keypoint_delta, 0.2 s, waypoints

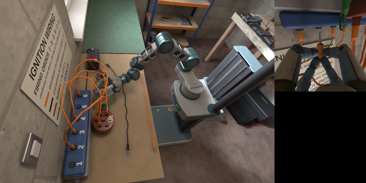R -143 717 451, -82 5 -57, 34 -75 -56, 13, tips 0 -18 156, 20 0 157, 0 14 158, -13 0 158. Base. Camera 1715, 11 83 55, 99 -14 0

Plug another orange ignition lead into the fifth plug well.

R445499468504479492498500506t500518490i470500481m500467477r533500476 B500500500
